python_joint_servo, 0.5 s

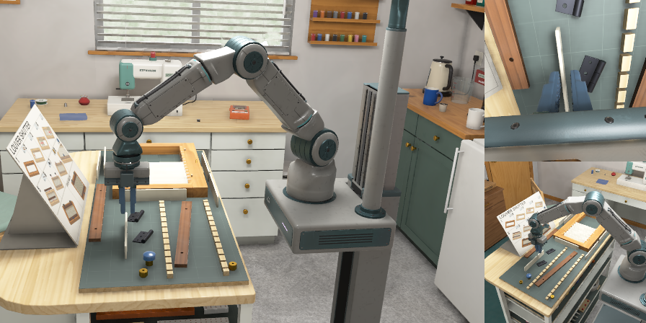R joints -23 39 -8 85 6 57 -75, 613 172 85, 0 -1 -100, -100 3 0, 13. Torso joints 548. Base. Camera 624 1550 708, -21 -92 -33, -98 20 6
arm.servo_j([-0.393, 0.683, -0.136, 1.477, 0.097, 0.994, -1.307])
arm.gripper.move(0.013)
torso.move(0.548)
base.move(0.000, 0.000, 0.000)

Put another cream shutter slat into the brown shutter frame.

arm.servo_j([-0.378, 0.734, -0.124, 1.490, 0.098, 0.930, -1.323])
